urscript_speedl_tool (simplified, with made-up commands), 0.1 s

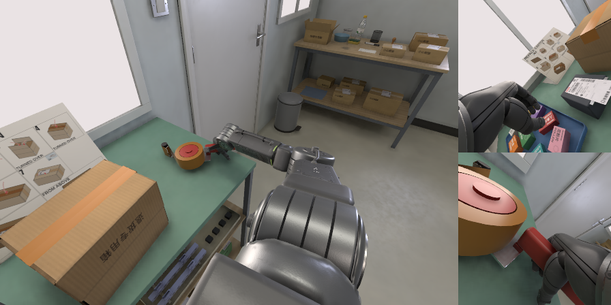R -42 606 678, -2 100 7, -29 -7 95, 10, tips -19 5 97, 16 29 81, 4 28 75, -9 24 73, -17 26 74. L -508 416 -98, -16 96 24, 54 29 -79, 14, tips 13 -26 104, 17 -53 105, 3 -53 105, -11 -53 102, -23 -55 92. Base. Head -63 41. Camera 1436, 0 66 75, 100 0 0

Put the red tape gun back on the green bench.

right: speedl(in_tool([0.004, -0.010, -0.003, 0.10, 0.00, 0.03]), a=5)
right: rq_move(85)
right: set_thumb([-0.007, 0.013, 0.007])
right: set_index([-0.008, 0.073, 0.015])
right: set_middle([-0.008, 0.049, 0.015])
right: set_ring([0.007, 0.013, 0.006])
right: set_little([-0.013, 0.001, -0.003])
left: speedl(in_tool([0.000, 0.000, 0.000, 0.00, 0.00, 0.00]), a=5)
left: rq_move(209)
left: set_thumb([0.000, 0.000, 0.000])
left: set_index([0.000, 0.000, 0.000])
left: set_middle([0.000, 0.000, 0.000])
left: set_ring([0.000, 0.000, 0.000])
left: set_little([0.000, 0.000, 0.000])
set_base([0.000, 0.000, 0.00])
set_head([0.00, 0.00])
